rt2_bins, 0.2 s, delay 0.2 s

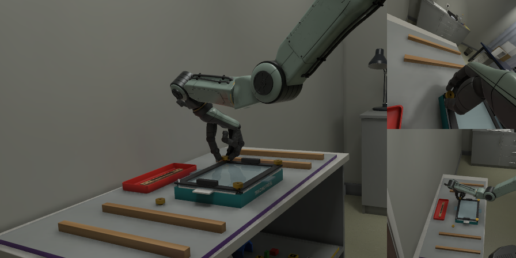R 493 -463 79, 0 0 -100, -86 -52 0, 19, tips 18 37 148, 30 74 150, 7 75 149, -13 51 67. Base. Camera 274 880 370, 23 -96 -15, -97 -22 -6

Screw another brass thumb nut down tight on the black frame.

0 128 128 132 129 128 179 182 128 126 128 128 130 128 128 130 128 128 126 133 128 128 128
